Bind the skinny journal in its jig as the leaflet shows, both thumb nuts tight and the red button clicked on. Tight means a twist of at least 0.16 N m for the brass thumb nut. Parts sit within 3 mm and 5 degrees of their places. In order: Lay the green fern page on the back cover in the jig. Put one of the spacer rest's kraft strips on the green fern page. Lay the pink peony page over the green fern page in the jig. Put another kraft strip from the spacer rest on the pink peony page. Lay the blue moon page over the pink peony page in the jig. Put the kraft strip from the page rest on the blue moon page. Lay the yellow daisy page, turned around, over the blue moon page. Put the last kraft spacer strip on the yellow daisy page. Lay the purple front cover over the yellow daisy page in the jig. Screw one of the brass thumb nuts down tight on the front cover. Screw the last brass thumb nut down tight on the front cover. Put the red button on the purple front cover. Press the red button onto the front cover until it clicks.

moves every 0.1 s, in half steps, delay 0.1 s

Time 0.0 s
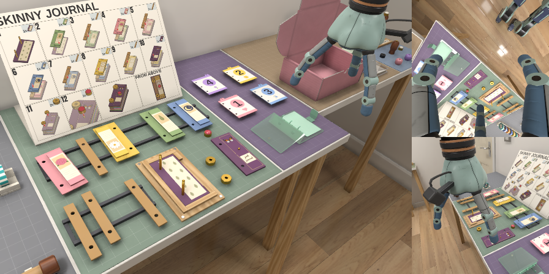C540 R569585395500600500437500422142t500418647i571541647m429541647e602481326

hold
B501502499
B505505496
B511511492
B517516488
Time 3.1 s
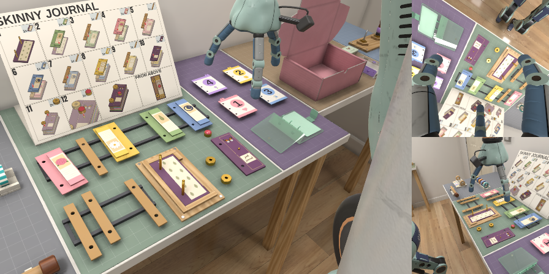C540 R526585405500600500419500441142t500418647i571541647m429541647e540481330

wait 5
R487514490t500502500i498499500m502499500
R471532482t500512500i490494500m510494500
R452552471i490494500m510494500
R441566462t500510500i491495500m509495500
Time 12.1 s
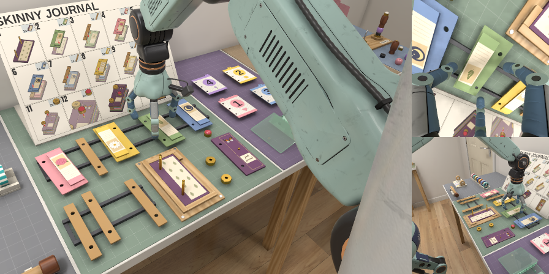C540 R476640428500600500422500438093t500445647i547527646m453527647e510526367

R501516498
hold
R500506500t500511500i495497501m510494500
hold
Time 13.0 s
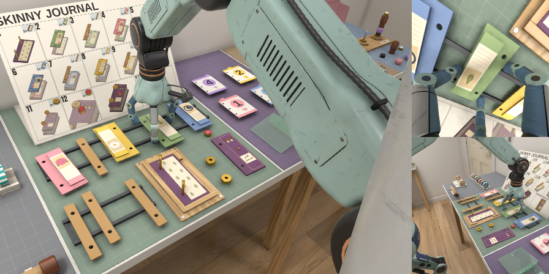C540 R476643428500600500422499438084t500454646i546527646m456525646e510528368

Rt500506499i492495500m509495499
hold
Rt500506499i491495500m509495499
R502506501501500498500
hold
Rt500506500i491494500m509494500
R501504498
R500498500
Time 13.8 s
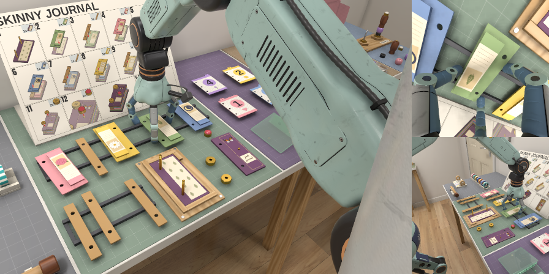C540 R476643428500600500422500438081t500455646i545526646m458525646e510528368

R502492501
R502486501
R501478498
R501472498t500507499i497497500m505493499
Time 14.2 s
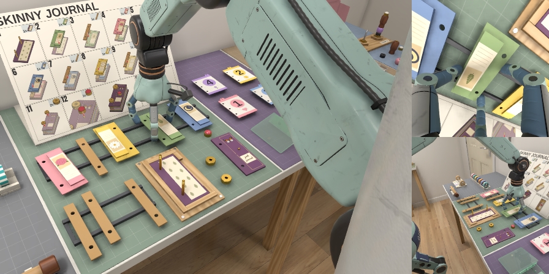C540 R476641429500600500422500438077t500455647i541525647m460525647e510527367

R500474500
Ri499496499m502493499
hold
R500500500
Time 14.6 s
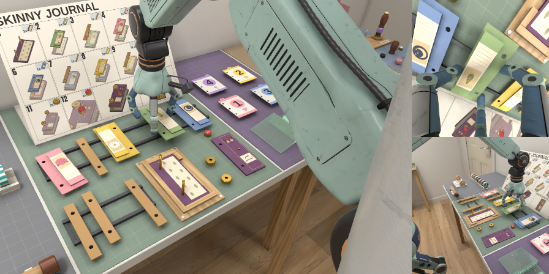C540 R476636428500600500422500438075t500454647i540525647m462524647e511524366

Ri500495500m502494499
R501492494
R505478482
R512464463m501493500
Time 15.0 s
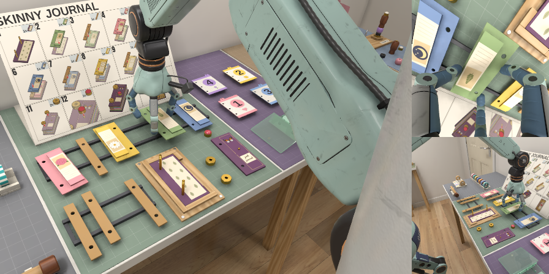C540 R476636428500600500422500438076t500454647i541524646m462523646e511523366

R519454442
R524458424
R526476413498502499500
R528492406
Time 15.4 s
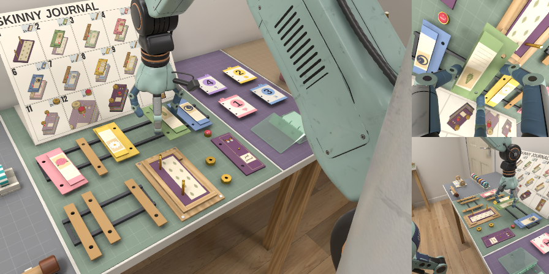C540 R480627417500600501422500438076t500454647i541524647m461523647e514510358

R529498406
R528502413
R525506418
R519506433
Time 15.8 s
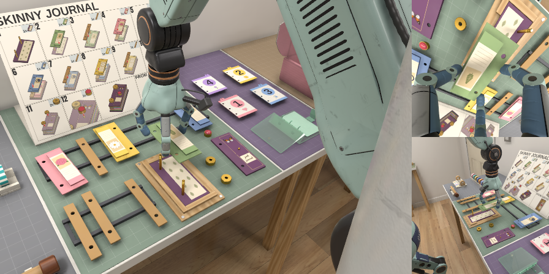C540 R486626397500600500421500439076t500454647i541524647m461523647e517498348

R516506451
R509506471
R502504488
hold
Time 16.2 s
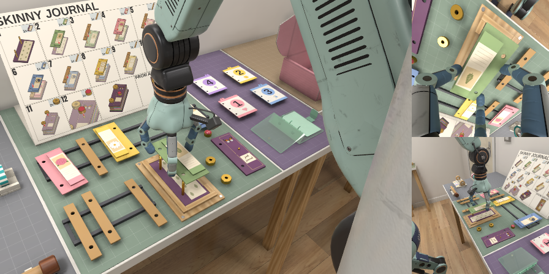C540 R490628385500600500421500439076t500454647i541524647m461523647e518494343

R500500500
hold
R502502501
R502506501500502500500
R500510500
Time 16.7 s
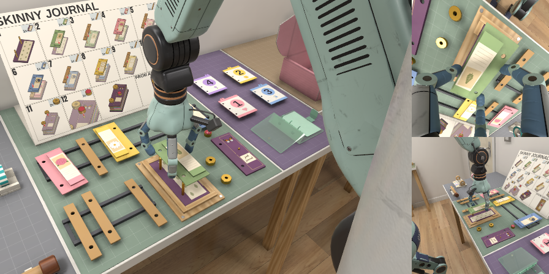C540 R490628385501600500421500439076t500454647i541524647m461523647e518495343

R500510500
R500510500
R500510500
R500510500
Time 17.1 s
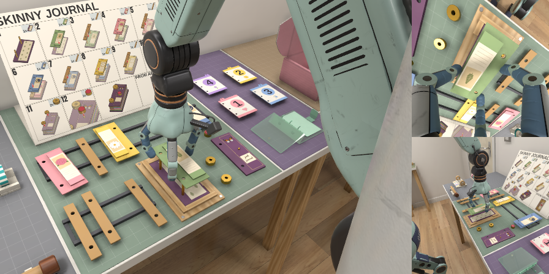C540 R490630385501600500420500439076t500454647i541524647m461523647e517496344

R500510500
R500508500
hold
hold
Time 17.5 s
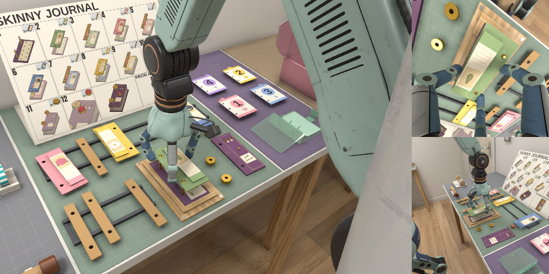C540 R490632385501600500420500439076t500454647i541524647m461523647e517497345

hold
R500512500
R500526500
R500530500
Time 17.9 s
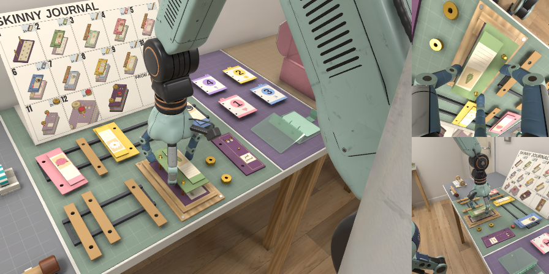C540 R490634385501600500420500439076t500454647i541524647m461523647e516497346

R500528500t500506499i500496500m502496499
R500516500t500502500i500499500m501499500
Rt500499500i501501500m499501500
Rt500497500i503502500m497501500
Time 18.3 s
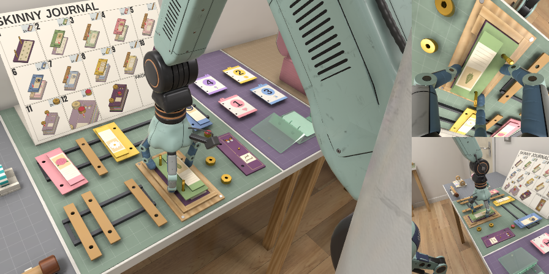C540 R490639385501600500420500439077t500453647i541524647m462523647e514501349

Rt500495500i505503500m495502500
Rt500494500i506503500m492503500
Rt500496500i503501500m494503500
Rt500499500m497501500
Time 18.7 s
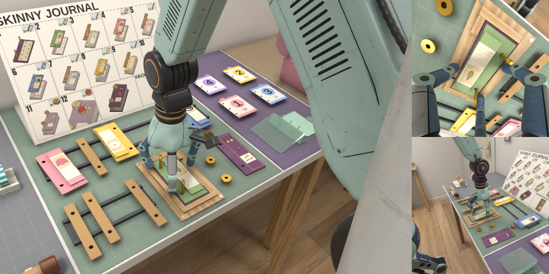C540 R490639385501600500420500439088t500447647i545527647m456526647e514501349

Ri500499500
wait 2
R500478500
R498454499t500505500i495497500m505497500
R491432491t500511497i490494497m510494497
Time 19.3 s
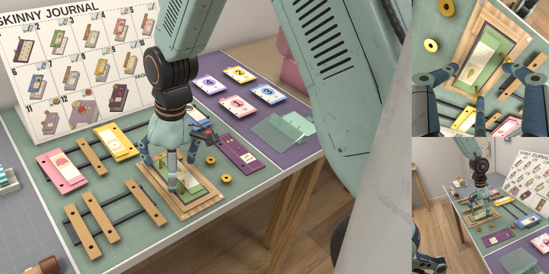C540 R490635385501600500420500439090t500447647i546527647m454526647e515500348

R481426480t500511496i490494496m510494496
R461462460t500511492i489494492m511494491
R441510442499500502500t500511490i488493488m512494488
R438550442t500513490i490494490m510494490
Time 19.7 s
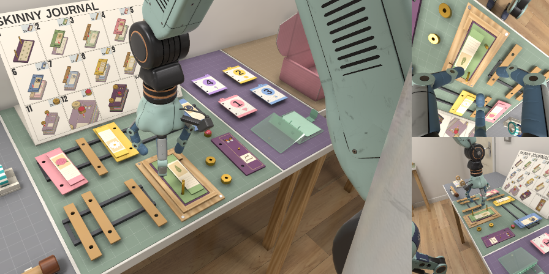C540 R484625378500600500420500439061t500461641i533519641m467519641e518492339

R450568454t500510496i497498500m503498500
R469560469t500512496i486492496m514492496
R483544481t500496502i498499499m501499499
R491522491t500494499i501501497m499501497
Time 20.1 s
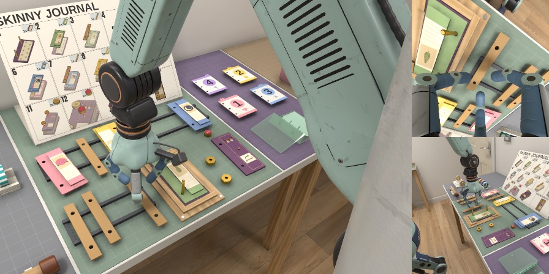C540 R474637370500600500420500440034t500476634i522513635m478513635e508499340

Rt500495499i504503499m496502499
R500500500500500500500t500502498
hold
hold
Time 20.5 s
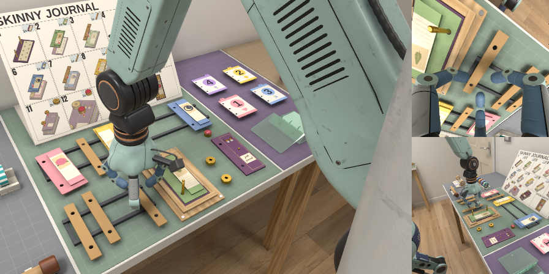C540 R474639369500600500420500439041t500471633i524514633m476514633e506500341

R503512499
R505524498
R504526500
R502520501
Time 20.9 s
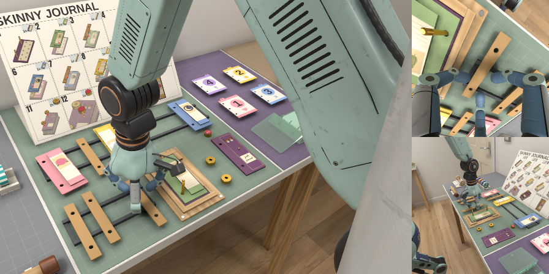C540 R474642369500600500420500439040t500472633i524514633m476514633e505502342

R500512500
hold
Rt500507500i495497501m505498501
Rt500502499i499499500m501500500
Rt500503498i497498498m504498498
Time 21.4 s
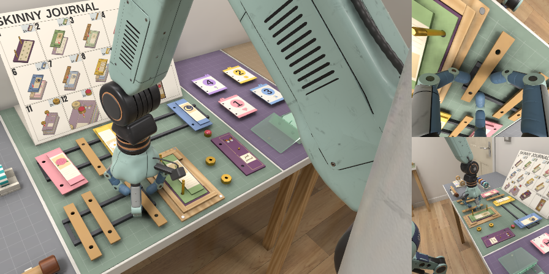C540 R474644369500600500420500439038t500473633i523514632m477513632e504504343

Rt500503498i496497498m504498498
hold
Ri497498499
Rt500502500m502499500
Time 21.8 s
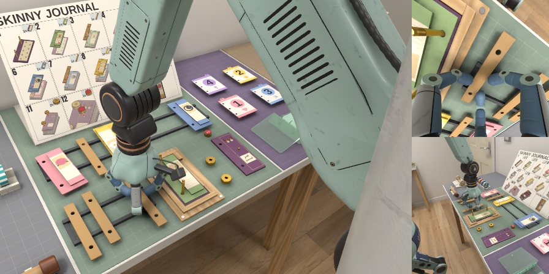C540 R474645369500600500420500439028t500478631i519511631m481511631e504504343

Ri498499500m502498500
Rt500502500
Rt500503499m502498499
R500500500i498498499m502497499
Rt500504499
Rm502497499
R500500500
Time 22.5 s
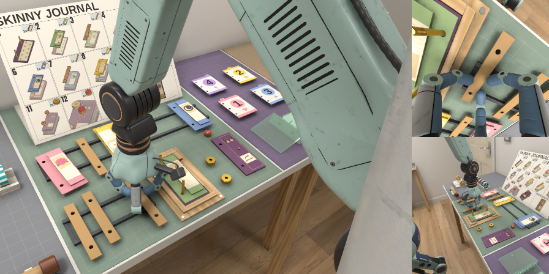C540 R474644369500600500420500439025t500479632i517511631m483511631e504504343

R500494500
R500484500
R502466501
R506452506
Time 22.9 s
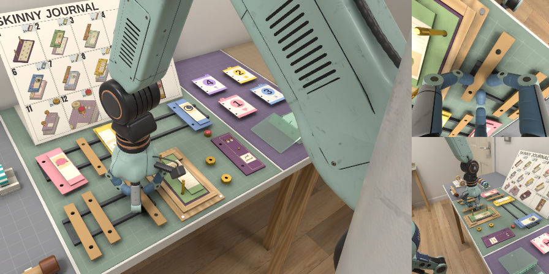C540 R474643369500600500420500439024t500479632i517511631m483511631e504502342

R515436518
R528430532
R543454550
R551484561
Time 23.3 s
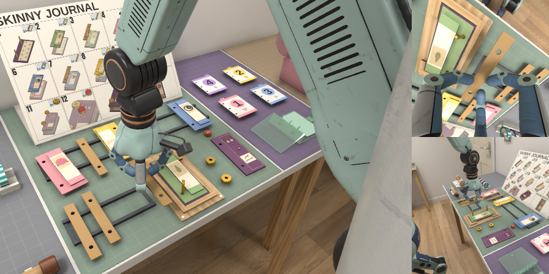C540 R478630373500600500420500439024t500479632i517511631m483511631e512495338

R542504551
R529510534
R515508515
hold
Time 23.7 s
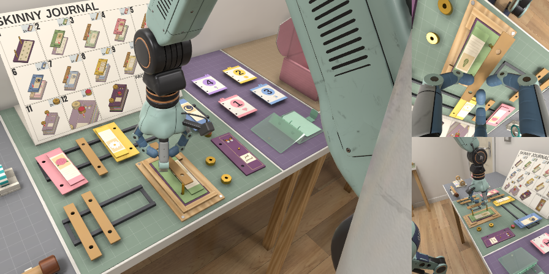C540 R487629383500600499420499439024t500479632i517511631m483511631e517495343

hold
hold
R498500499502500497500
hold
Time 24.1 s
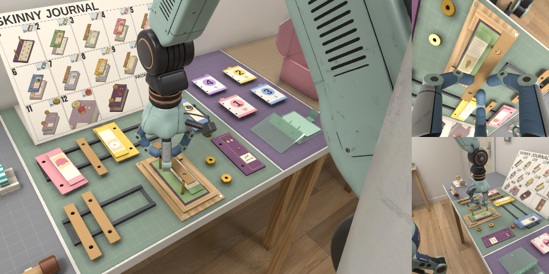C540 R487629384500600500420500439024t500479632i517511631m483511631e517495343

R498502499502500497500
R500504500503502495500
hold
R498502499502500497500
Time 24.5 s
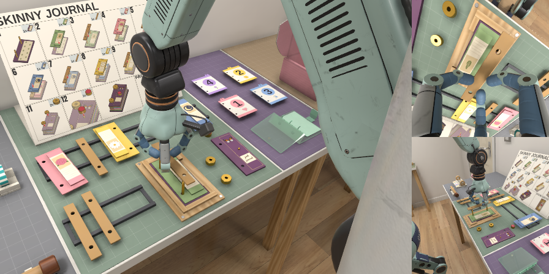C540 R487630384504600502420504440024t500479632i517511631m483511631e516496343

R498502499502500497500
R500504500503500495500
R500504500
R498502499500500496500
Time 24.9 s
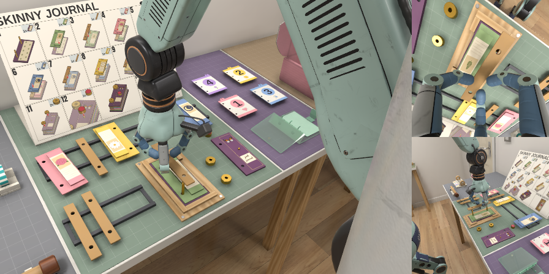C540 R487630384507600503420507440024t500479632i517511631m483511631e514496343

R498504499500500496500
R500508500
R500510500
R500510500
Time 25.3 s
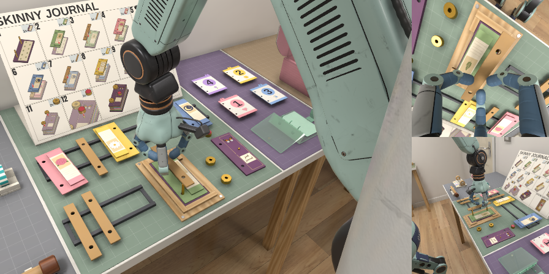C540 R487632383509600503420509440024t500479632i517511631m483511631e513497343

R500512500
R500512500
hold
hold
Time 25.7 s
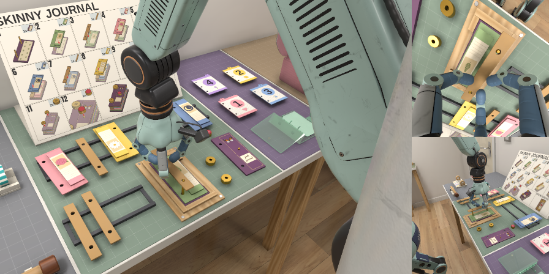C540 R487634383509600503420509440024t500479632i517511631m483511631e512498344

hold
R500516500
R499530502
R499534502
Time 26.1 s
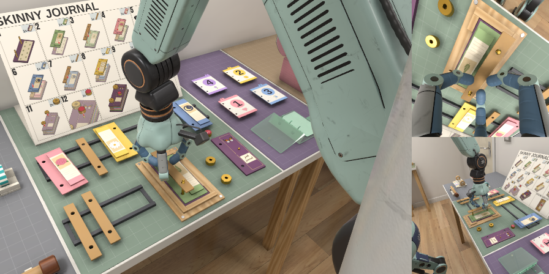C540 R487636383509600503420509440024t500479632i517511631m483511631e512499345

R500530500t500502499i499498499m502498499
R500518500t500501500i500499500m501499500
Rt500499500i501501500m499501500
Rt500497500i503502500m496502500
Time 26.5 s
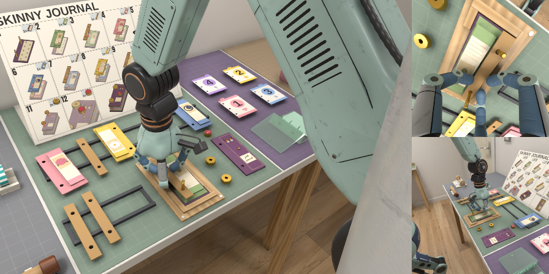C540 R487641383509600503420509440024t500479633i516510631m484511631e509503348

Rt500494500i505503500m494503500
Rt500491500i508504501m491504501
Ri507503502
Ri506502502
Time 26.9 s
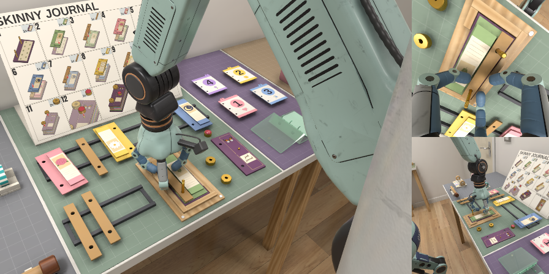C540 R487641383509600503420509440038t500472633i522514631m477514632e509503348

Rm497501501
hold
hold
R500476500t500495505i505503505m495503505
R500450500i506504506m494504506
